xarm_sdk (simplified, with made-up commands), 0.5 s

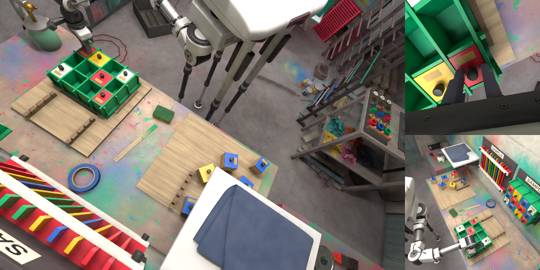R 639 -303 1002, 1 0 -100, 12 -99 0, 30. Base. Camera 748 466 1753, -38 -16 -91, -78 59 22
arm.set_servo_cartesian([639.4, -303.4, 1002.1, 179.7, -0.6, 6.8])
arm.set_gripper_position(233)
base.move(0.0, 0.0, 0.0)

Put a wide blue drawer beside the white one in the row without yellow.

arm.set_servo_cartesian([634.1, -286.9, 1032.7, 179.7, -0.7, 9.6])
base.move(0.1, 0.0, 0.0)
